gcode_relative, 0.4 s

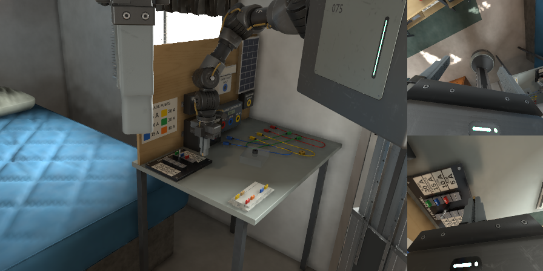R 246 -578 882, 0 0 -100, -60 80 0, 4. L 564 290 1371, 0 0 -100, 0 -100 0, 110. Base. Camera 581 582 1453, -25 -89 -38, -97 25 5

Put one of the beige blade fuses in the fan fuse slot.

T1 G91 G1 X29.1 Y-39.0 Z-22.1 A0.0 B0.0 C0.0 S0.0
